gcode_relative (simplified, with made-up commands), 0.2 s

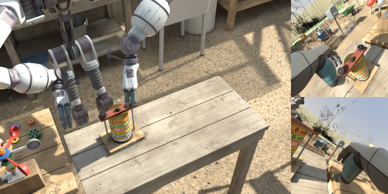R 500 -270 931, 56 -23 -80, 74 -30 60, 50, tips 21 23 153, 33 93 155, 9 93 154. L 627 22 1032, -1 0 -100, -89 45 0, 47, tips 22 -24 153, 34 -91 155, 9 -91 154. Base. Camera 1568 -449 2088, -61 36 -71, 55 83 -5

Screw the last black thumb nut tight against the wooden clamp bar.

T1 G91 G1 X0.0 Y0.0 Z0.0 A0.0 B0.0 C0.0 S50.0
T2 G91 G1 X1.3 Y-0.1 Z0.2 A-0.4 B0.0 C22.3 S47.1
